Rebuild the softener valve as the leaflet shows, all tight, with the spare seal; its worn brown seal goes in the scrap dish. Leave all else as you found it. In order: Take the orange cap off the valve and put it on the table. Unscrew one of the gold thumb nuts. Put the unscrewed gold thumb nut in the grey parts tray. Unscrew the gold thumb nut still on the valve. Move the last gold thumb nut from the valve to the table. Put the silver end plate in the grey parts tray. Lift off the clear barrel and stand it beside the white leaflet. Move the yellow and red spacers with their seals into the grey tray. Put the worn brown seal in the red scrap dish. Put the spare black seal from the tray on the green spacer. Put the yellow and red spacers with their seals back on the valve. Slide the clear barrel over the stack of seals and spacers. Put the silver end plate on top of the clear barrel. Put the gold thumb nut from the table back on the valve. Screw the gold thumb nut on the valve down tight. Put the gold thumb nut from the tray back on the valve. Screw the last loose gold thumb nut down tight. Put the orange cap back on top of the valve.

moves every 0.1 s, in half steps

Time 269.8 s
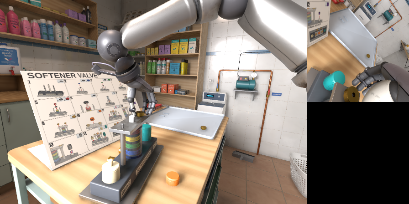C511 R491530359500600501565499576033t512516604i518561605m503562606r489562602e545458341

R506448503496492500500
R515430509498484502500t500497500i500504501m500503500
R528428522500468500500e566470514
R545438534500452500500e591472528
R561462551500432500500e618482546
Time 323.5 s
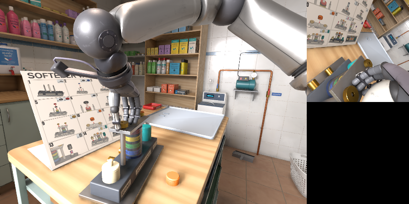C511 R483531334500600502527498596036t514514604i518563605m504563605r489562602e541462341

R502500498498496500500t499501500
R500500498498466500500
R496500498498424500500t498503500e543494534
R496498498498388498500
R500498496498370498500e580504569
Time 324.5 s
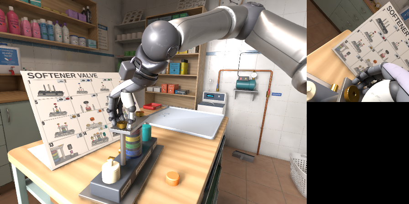C511 R483531334501600500415501552035t513515604i518563606m504563605r489564602e565467361

R502498500500368500500
R500498500498372500500e540572547
R500498498498376500500e518578541
R498500500498376500500t500505500i500494500m500496500r500495500
R500500500500372502500
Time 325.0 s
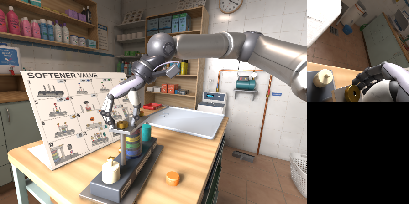C511 R483531334502600501407502465034t513516604i518562606m504563605r489563602e573481370

R500498500498390502500i500494500m500496500r500495500
R500498496498426502500t500504500i500494500m500496500r500494500
R500498496t500504500i500499499m500496500r500494500
Rm500496500r500494500
Rt500499500m500496500r500494500
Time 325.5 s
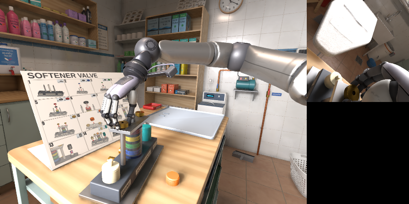C511 R483531334500600500435500424022t513522605i518558605m504556605r489554602e568487372

Rm500496500r500494500
Rt500504499i500498500m500499500r500500499
Rt500509498i500496500m500499499r500502500
Rt500510498
Ri500496499m500498499
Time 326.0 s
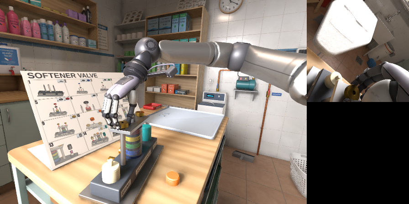C511 R483531334500600500435500424020t513524604i518557605m504556605r489552602e568487372

Rt501510498i500494499m500496499
Rt501512497i499493498
hold
Rt502513497i499492498m500495499r500499500
Rt502513496i500492498m500495498
R500498498500524500500e512500503
R500500498502564500500
R500498498502600502500
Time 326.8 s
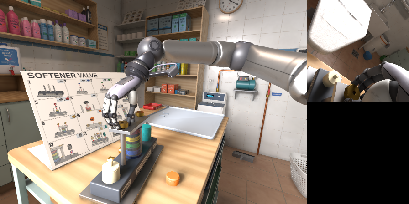C511 R483531334501600501422501438019t511524604i518556605m503555605r489551602e569486372

R500498496500614502500e533446485
R498498496500618502500t505515496i499491498
R498498498498618502500t508517495i499490497m500493498e493438470
R498498500500608502500t511519494m500491497
R496498502500588504500i498491497
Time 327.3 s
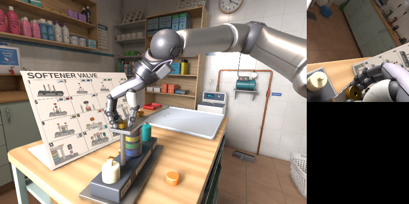C511 R483531333501600500401501512018t508525604i520554605m503557605r489551602e572474367

R500500500500500500500
Rt511519494
hold
hold
R498500500
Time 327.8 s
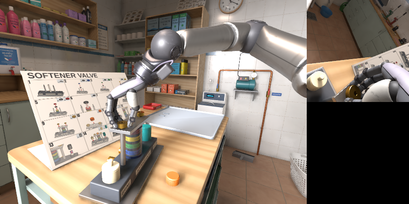C511 R483531333501600501400501505018t511525604i519555605m502556605r489551602e572473367

Rt508517494
Rt504508498i499495499m501496499
Rt499500500i500501500m500501500
Rt500499500i500502500m500502500r500502500
Rt500498500i500503500m500503500r500504500
Rt501497500i500504500m500504500r500505500
Rt501493500i499506500m500505500r500511500
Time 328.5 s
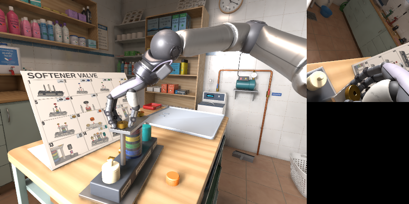C511 R483531334501600500400501506024t511522604i519558605m502559605r489554602e572473367

Rt502493500i499506500m501505500
Rt501496500i499502500m501505500
Ri499500500r500502500
hold
R500490496m501501500e502506504
